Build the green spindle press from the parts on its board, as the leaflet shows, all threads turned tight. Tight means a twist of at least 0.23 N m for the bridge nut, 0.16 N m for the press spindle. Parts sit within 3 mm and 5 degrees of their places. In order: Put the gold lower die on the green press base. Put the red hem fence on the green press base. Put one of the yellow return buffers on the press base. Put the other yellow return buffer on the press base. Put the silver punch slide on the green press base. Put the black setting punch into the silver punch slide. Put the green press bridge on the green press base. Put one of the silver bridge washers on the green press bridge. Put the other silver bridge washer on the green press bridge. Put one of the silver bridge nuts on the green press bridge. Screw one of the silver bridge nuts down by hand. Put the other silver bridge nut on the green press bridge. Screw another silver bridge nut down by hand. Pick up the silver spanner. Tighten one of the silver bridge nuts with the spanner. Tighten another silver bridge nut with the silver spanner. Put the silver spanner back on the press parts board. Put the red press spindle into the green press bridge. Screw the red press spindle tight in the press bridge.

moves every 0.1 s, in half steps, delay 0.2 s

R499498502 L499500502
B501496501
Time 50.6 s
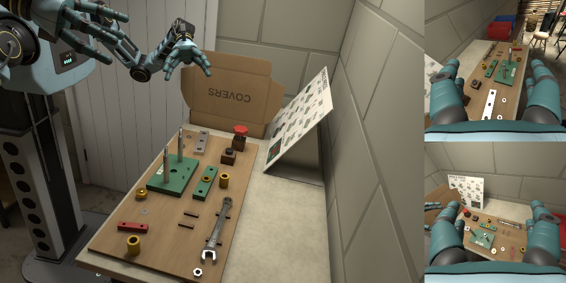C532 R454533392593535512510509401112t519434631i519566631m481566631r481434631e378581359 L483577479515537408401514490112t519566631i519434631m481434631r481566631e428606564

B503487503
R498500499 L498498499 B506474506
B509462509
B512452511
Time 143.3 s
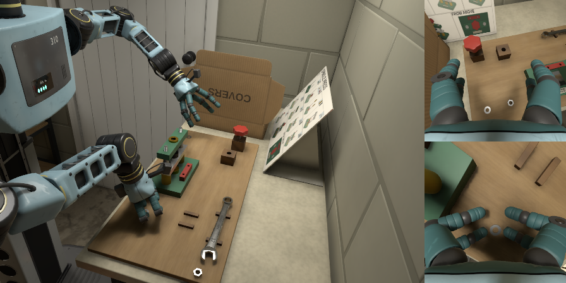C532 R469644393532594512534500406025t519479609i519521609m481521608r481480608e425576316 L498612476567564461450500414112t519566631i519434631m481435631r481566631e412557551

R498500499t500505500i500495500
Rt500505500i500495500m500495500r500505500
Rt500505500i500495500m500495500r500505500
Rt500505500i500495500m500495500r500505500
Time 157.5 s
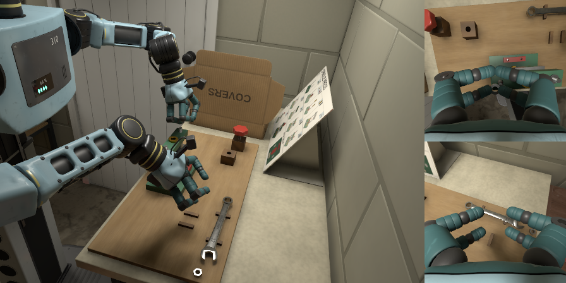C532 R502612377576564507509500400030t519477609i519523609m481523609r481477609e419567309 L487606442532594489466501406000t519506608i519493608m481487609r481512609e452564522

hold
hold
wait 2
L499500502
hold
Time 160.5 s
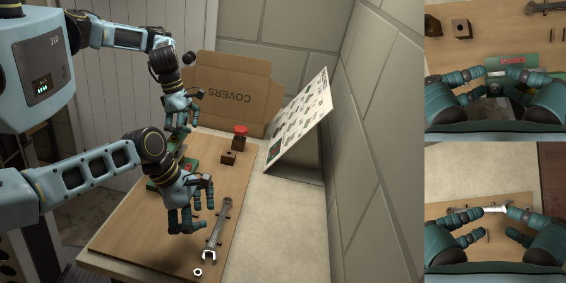C532 R502623363552585497460521411030t519477609i519523609m481523609r481477609e420568310 L487611441532594489465501406027t519522609i519479609m481478609r481522609e452566521

R499566409510612553500e556516550 L510458514498496492500
R498556430502588539500 L525454531495492483500
R498538459498554523500 L548462556491486465500
R497520480497528511500 L570478579487482452500
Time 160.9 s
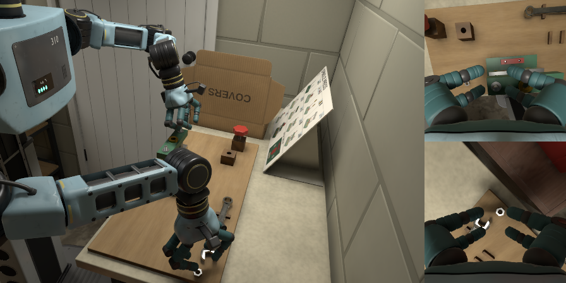C532 R502635346514598487409507458030t519477609i519523609m481523609r481477609e427571315 L488607442534593488466501406030t519523609i519477609m481476609r481524609e452565522

L586506593483480440500
L590528599482480437500
R498498501 L576546586484484444500
L556550566487488458500
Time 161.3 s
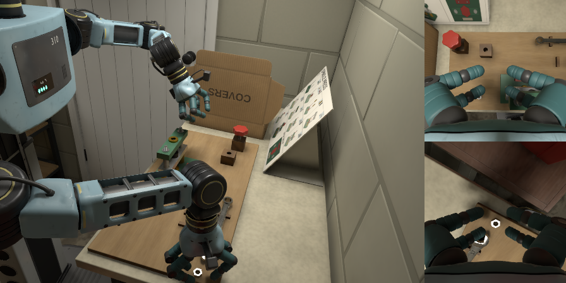C532 R502638342504599484403500475030t519477609i519523609m481523609r481477609e430572319 L500604453557581487475502403030t519523609i519477609m481476609r481524609e445564531

L533538539493494473500
L513524519
hold
hold
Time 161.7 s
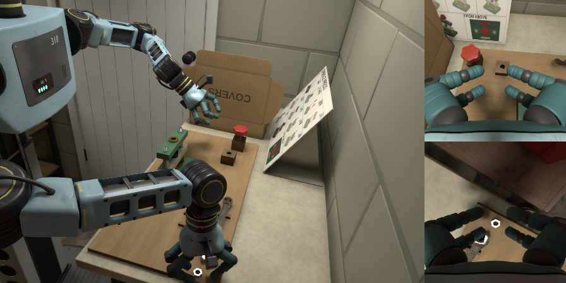C532 R502638342504599484403500475030t519477609i519523609m481523609r481477609e430572319 L509611463574566486482500402030t519523609i519477609m481476609r481524609e435568539

L498500501
hold
R498500501
R498506501t500502499i500497499m500497499r500503499
R496514501498500501500t500502500i500498500m500498500r500502500
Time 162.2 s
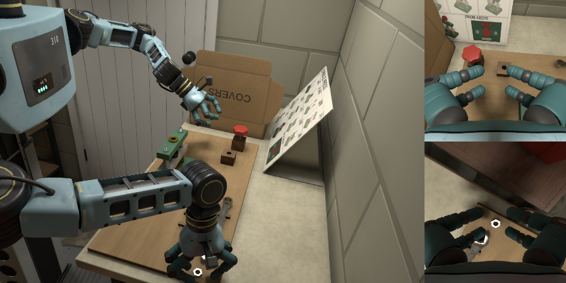C532 R502638342504599484403500475030t519477609i519523609m481523609r481477609e430572319 L510611463575564486482500402030t519523609i519477609m481476609r481524609e434568539

R496524499t500503499i500496498m500496498r500504498
R496530499t500500501i500500501m500500501r500500501
R498530499i500500501m500500501r500500501
R498526501
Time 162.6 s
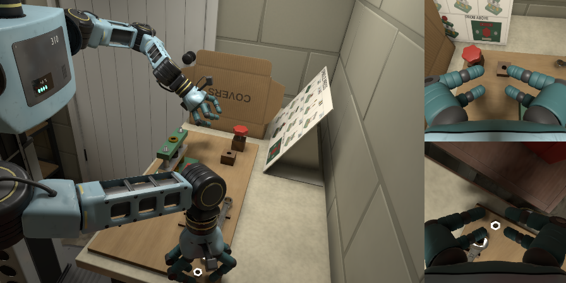C532 R502641342504598483403500475025t519480608i519520608m481521608r481479608e431572320 L510611463575564486482500402030t519523609i519477609m481476609r481524609e434568539

R498516501
R498510501
hold
hold
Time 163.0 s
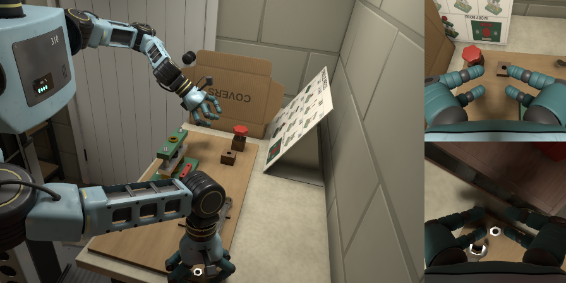C532 R502645342504598483403499475026t519479609i519521609m481521609r481479609e431574321 L510611463575565486482500402030t519523609i519477609m481476609r481524609e434568539

hold
Rt500505500i500495500m500495500r500505500
hold
Rt500505500i500495500m500495500
Rt500505500i500495500m500495501r500505501
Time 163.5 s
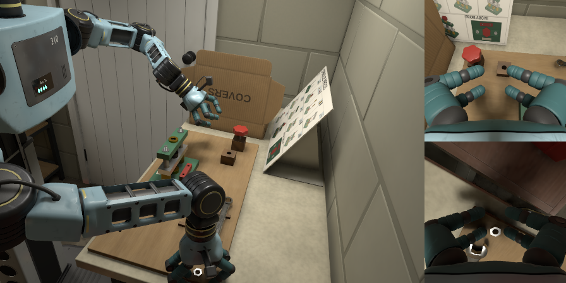C532 R502645342504598483403500475024t519480609i519520609m481521609r481479609e431574321 L509611463575564486482500402030t519523609i519477609m481476609r481524609e434568539

Rt500505500i500495500m500495501
Rt500505500i500495500r500505501
Rt500505500i500495500m500501500r500499500
Rt500505500i500495500
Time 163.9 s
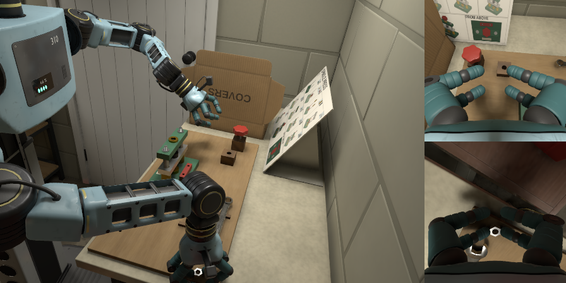C532 R502645342504598483403500475011t519487609i519514609m481515609r481485609e431574321 L509611463575564486482500402030t519523609i519477609m481476609r481524609e434568539

Rt500505500i500495500
Rt500505500i500495500r500499500
Rt500500499i500499499m500498500r500502500
Rt500501498i500498497m500496498r500504498
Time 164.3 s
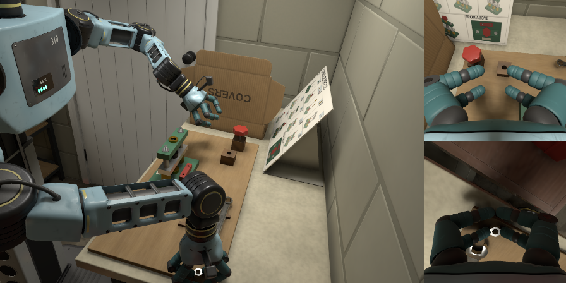C532 R502645342504598483403500475000t519493609i519508609m481515609r481485608e431574321 L510612463575565486482500402030t519523609i519477609m481476609r481524609e434568539

Rt500500498i500499497m500497499r500503499
Ri500498498r500503499
Ri500499499m500498499r500502499
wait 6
R498492499
R498484499
R498476501
R497470503499498498500
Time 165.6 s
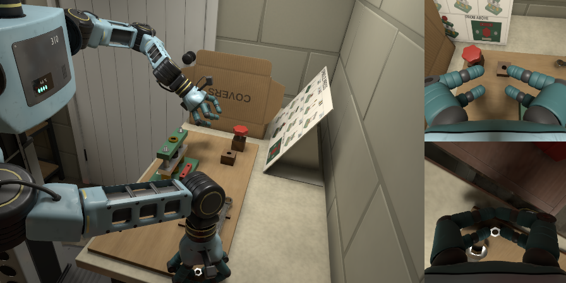C532 R502645342504598483403500475000t519493608i519507608m481515608r481485608e431574321 L510611463575565486482500402030t519523609i519477609m481476609r481524609e434568539

R493464512500484500500
R488460526500466500500
R479456547500434500500
R469454566500406500500
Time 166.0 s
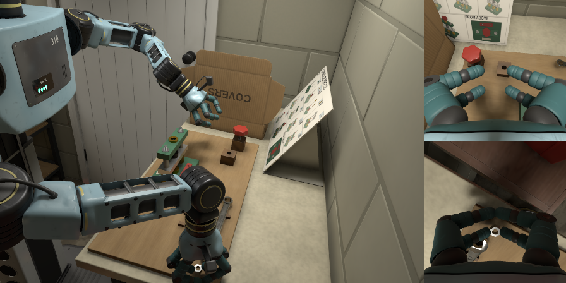C532 R501641343505598483404500473000t519493608i519507608m481515608r481485608e430573320 L510611463575565486482500402030t519523609i519477609m481476609r481524609e434568539

R463450580500386500500
R459450589501376502500
R458450592501372502500
R460450591501370502500
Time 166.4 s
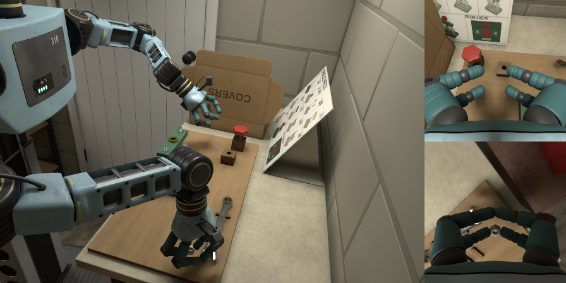C532 R499635350510598485418500442000t519493608i519507608m481515608r481485608e428570317 L510612463575565486482500402030t519523609i519477609m481476609r481524609e434568539

R460448591501368502500
R460448593501368502500
R460448593502368501500
R462448592502368501500
